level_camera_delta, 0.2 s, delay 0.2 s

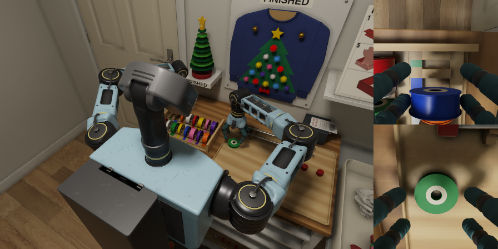R 194 743 743, 0 100 0, 88 0 -48, 56, tips 19 -36 131, 19 36 131, -19 36 131, -19 -36 131. L -96 699 944, -20 97 11, 48 0 88, 48, tips 19 32 131, 19 -32 131, -19 -34 131, -19 34 131. Base. Camera 802, -3 66 75, 100 4 0

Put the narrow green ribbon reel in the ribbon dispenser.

R502535501500500500490t500505500i500495500m500495500r500505499 L500526501500499500501t500500500i500500500m500527493r500473493 B500500500
